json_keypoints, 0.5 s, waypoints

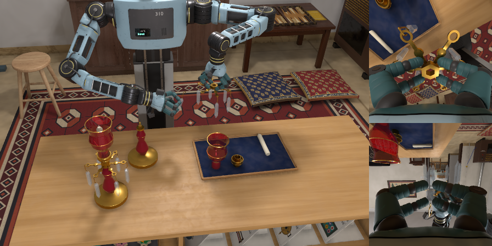R 422 108 222, -2 95 -30, -100 -2 0, 5, tips 19 -11 108, 19 11 108, -19 11 108, -19 -11 108. L 369 250 262, -3 -3 -100, -48 -88 4, 21, tips 19 18 109, 19 -19 109, -19 -18 109, -19 18 109. Base. Camera 1660 -7 1118, -78 8 -62, 10 100 1
{"right": {"points": [424.2, -6.0, 258.6, 434.8, 108.5, 222.0, 409.3, 108.1, 222.0], "thumb": [18.6, -10.9, 108.3], "index": [18.6, 10.7, 107.9], "middle": [-18.6, 10.6, 108.0], "ring": [-18.6, -11.2, 108.0]}, "left": {"points": [372.7, 254.3, 382.3, 359.7, 232.3, 263.3, 379.3, 268.3, 261.6], "thumb": [18.6, 18.5, 108.7], "index": [18.6, -18.8, 108.6], "middle": [-18.6, -18.4, 109.0], "ring": [-18.6, 18.1, 108.9]}, "base": [0.0, 0.0, 0.000]}

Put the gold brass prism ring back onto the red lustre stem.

{"right": {"points": [411.3, 46.9, 223.2, 420.3, 166.9, 224.6, 400.3, 166.8, 224.7], "thumb": [18.6, -9.0, 107.2], "index": [18.6, 7.7, 105.9], "middle": [-18.6, 8.1, 106.2], "ring": [-18.6, -8.2, 106.0]}, "left": {"points": [372.6, 254.6, 382.9, 363.2, 239.2, 263.6, 375.7, 262.2, 262.5], "thumb": [18.6, 9.3, 102.5], "index": [19.6, -6.4, 101.1], "middle": [-17.6, -6.5, 101.0], "ring": [-17.6, 6.2, 100.9]}, "base": [-0.1, 0.1, 0.000]}
